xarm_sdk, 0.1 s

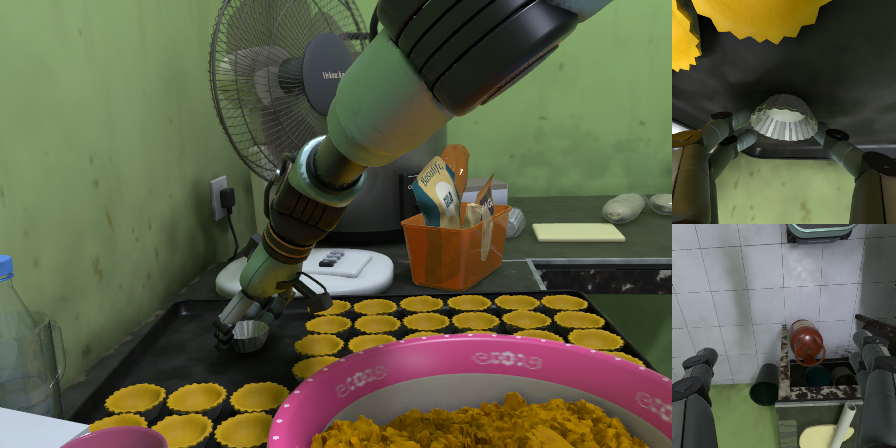R 544 -237 981, 0 0 -100, 0 100 0, 126, tips 0 -75 146, 12 74 147, -12 74 147. L 378 774 855, 31 50 -81, -91 40 -10, 55, tips 0 36 145, 12 -37 146, -12 -35 147. Camera -350 526 1158, 96 16 -22, 15 -99 -5
right.set_servo_cartesian([544.1, -236.9, 981.2, -179.9, -0.1, -180.0])
right.set_gripper_position(850)
right.move_thumb(0.0, -74.9, 145.6)
right.move_index(11.5, 73.6, 146.7)
right.move_middle(-11.5, 73.6, 146.7)
left.set_servo_cartesian([378.3, 774.4, 854.6, -173.0, 35.6, -109.4])
left.set_gripper_position(372)
left.move_thumb(0.0, 36.5, 145.5)
left.move_index(11.5, -36.7, 146.3)
left.move_middle(-11.5, -34.8, 146.9)

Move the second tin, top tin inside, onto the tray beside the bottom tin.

right.set_servo_cartesian([543.8, -236.9, 981.5, -179.9, -0.1, -180.0])
left.set_servo_cartesian([362.4, 772.7, 867.8, -173.0, 35.6, -107.0])
left.set_gripper_position(349)
left.move_thumb(0.0, 34.0, 144.8)
left.move_index(11.5, -33.8, 146.1)
left.move_middle(-11.5, -34.9, 146.9)
